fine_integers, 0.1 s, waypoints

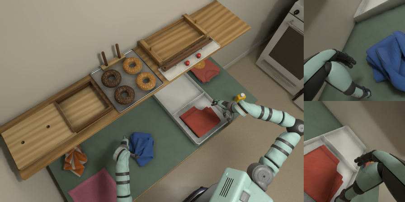R 500 -351 222, 0 0 -100, 100 0 0, 81, tips 13 -10 103, 18 89 104, 3 90 105. L 690 199 118, 0 1 -100, -84 55 0, 64, tips 13 -1 105, 18 -78 105, 4 -78 105. Base. Camera 297 306 1473, 36 -27 -89, -62 -79 -1
50038,-35077,22204,22193,22192,-33,8060,1261,-1034,10330,1783,8899,10427,339,8963,10528,69010,19868,11822,-14924,27559,88,6383,1270,-115,10468,1777,-7756,10535,360,-7759,10547,0,0,0

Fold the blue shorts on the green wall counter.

50047,-35060,22224,22185,22190,-38,8060,1258,-1031,10331,1785,8896,10429,337,8961,10529,69247,19502,9467,-14927,27552,45,6480,1270,-15,10468,1780,-7761,10532,362,-7762,10497,2,1,0
